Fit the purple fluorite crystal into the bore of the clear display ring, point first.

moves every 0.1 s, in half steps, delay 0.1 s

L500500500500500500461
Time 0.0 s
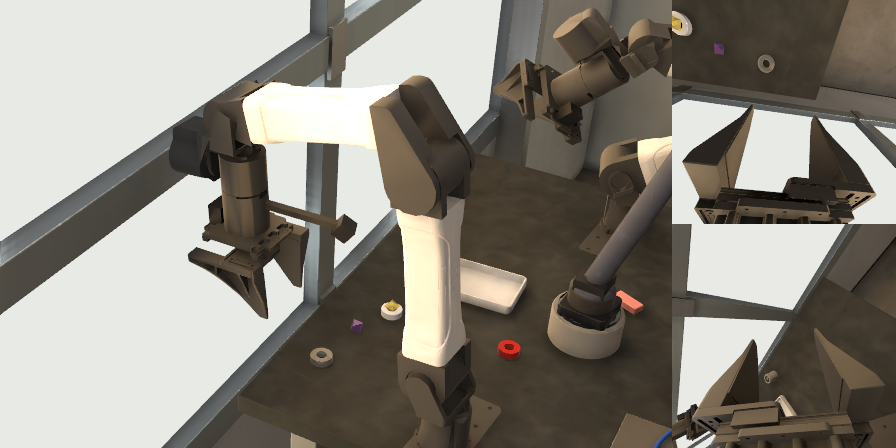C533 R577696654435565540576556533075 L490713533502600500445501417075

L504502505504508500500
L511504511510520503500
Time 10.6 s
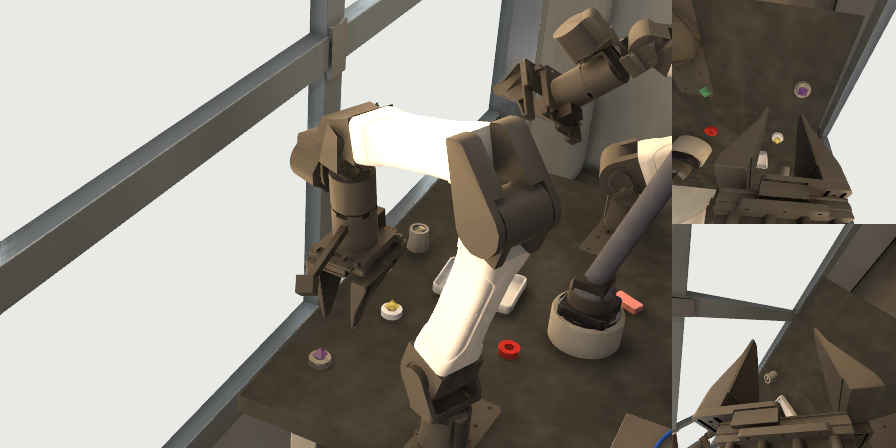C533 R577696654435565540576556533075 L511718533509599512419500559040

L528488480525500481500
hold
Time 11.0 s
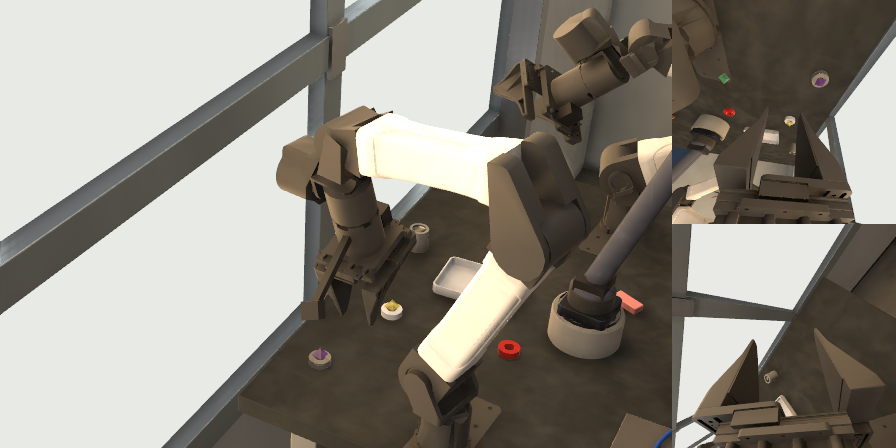C533 R577696654435565540576556533075 L515714530519594527419500559040

hold
hold
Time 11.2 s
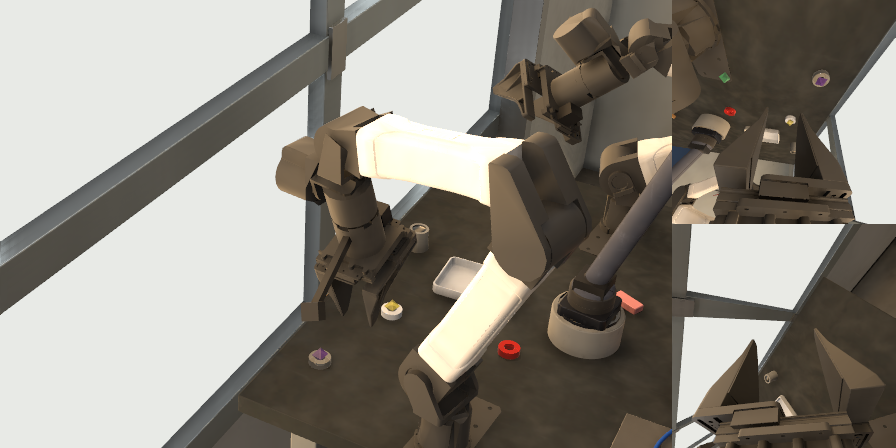C533 R577696654435565540576556533075 L515714530520594528420500559040

hold
hold
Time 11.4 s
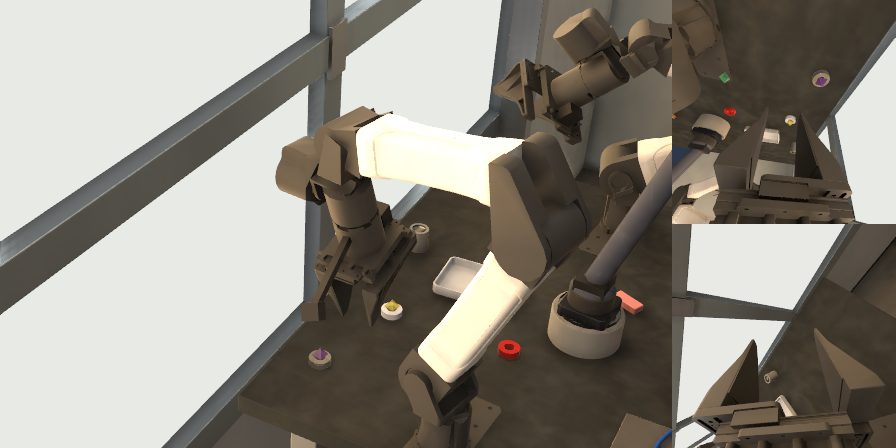C533 R577696654435565540576556533075 L515714530520594528419500559040

hold
hold
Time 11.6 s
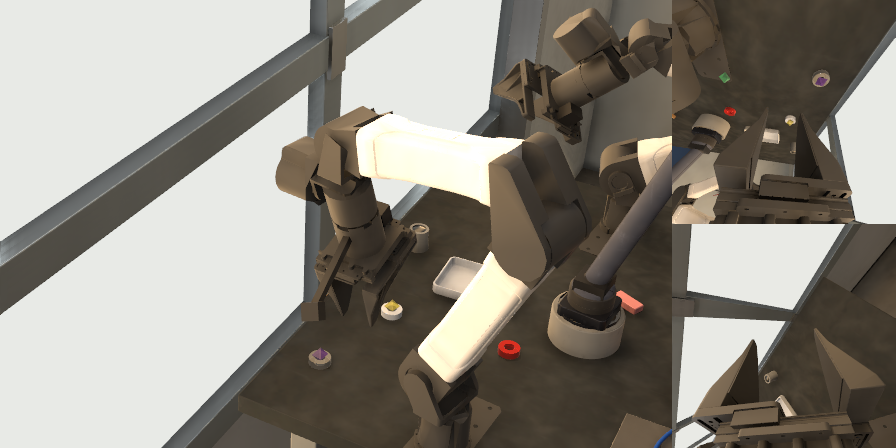C533 R577696654435565540576556533075 L515714530520594528419500559040

hold
hold
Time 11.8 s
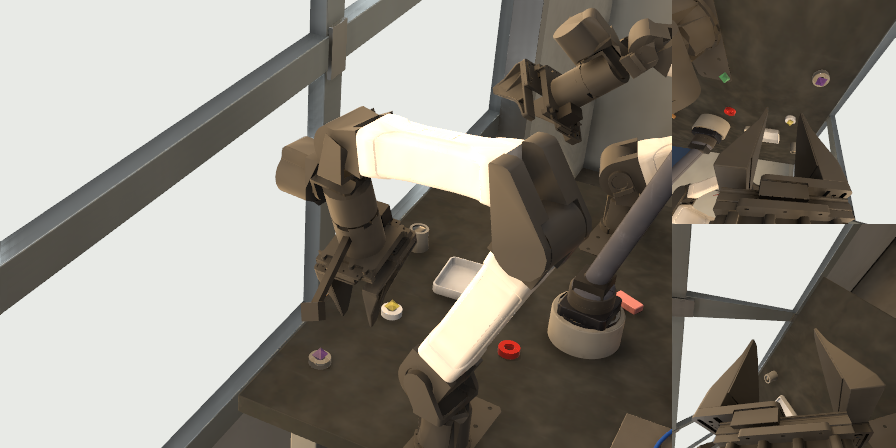C533 R577696654435565540576556533075 L515714530520594528419500559040

done
